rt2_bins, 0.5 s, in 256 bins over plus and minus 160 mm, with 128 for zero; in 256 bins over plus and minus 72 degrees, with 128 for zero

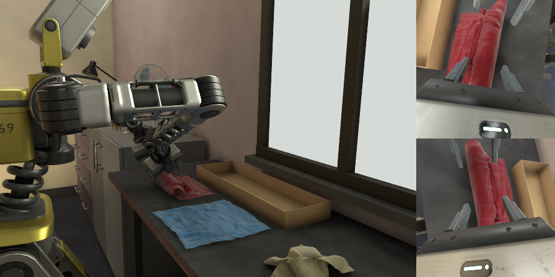R 392 141 78, 40 58 -71, 87 1 50, 72. L 398 257 65, 29 -57 -77, -94 -1 -35, 73. Base. Camera -2 -935 414, 44 88 -18, 89 -45 1

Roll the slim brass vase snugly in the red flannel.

0 130 131 123 127 132 128 88 134 118 116 128 134 128 87 128 128 128
